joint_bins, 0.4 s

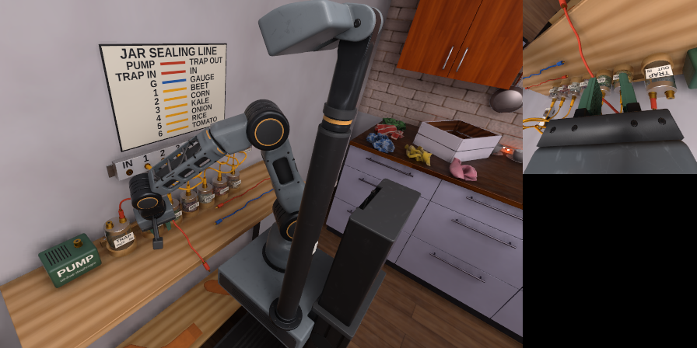R joints -51 16 113 -24 56 83, 359 268 175, 24 -25 -94, 31 93 -17, 30. Torso joints 541. Base. Camera -214 551 757, 51 -68 -53, -76 -65 10

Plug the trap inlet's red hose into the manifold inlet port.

134 120 176 155 87 69 82 128 128 128 128
